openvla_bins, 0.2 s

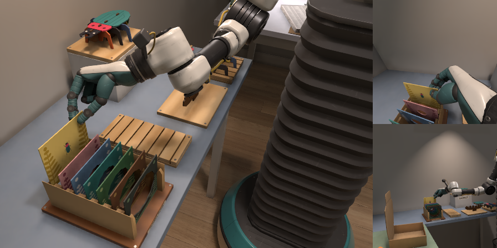R -209 -15 600, -42 91 -3, -90 -41 17, 0, tips 14 41 124, 23 54 125, 6 52 125, -10 43 56, -22 42 51. Base. Camera 540, 4 -76 -65

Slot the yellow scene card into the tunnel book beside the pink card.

127 141 139 128 128 128 0 127 127 128 128 128 128 128 129 128 128 128 128 128 128 128 128 128 128
